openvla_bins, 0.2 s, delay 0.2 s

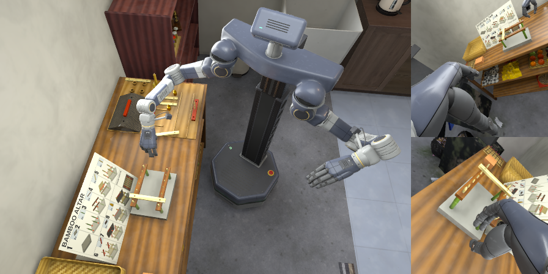R -254 67 1395, 3 54 84, -2 84 -54, 25, tips 15 27 124, 24 67 126, 6 67 125, -10 40 66, -21 39 60. L 443 150 1059, -23 57 79, 94 -10 34, 96, tips 15 12 123, 21 -106 124, 4 -106 125, -13 -107 122, -28 -104 102. Base. Camera 1374, 0 -53 -85

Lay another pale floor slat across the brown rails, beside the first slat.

127 106 159 128 126 122 67 128 128 128 128 128 128 128 128 128 128 128 128 128 128 128 128 128 128 128 128 128 255 128 128 128 128 128 128 128 128 128 128 128 128 128 128 128 128 128 128
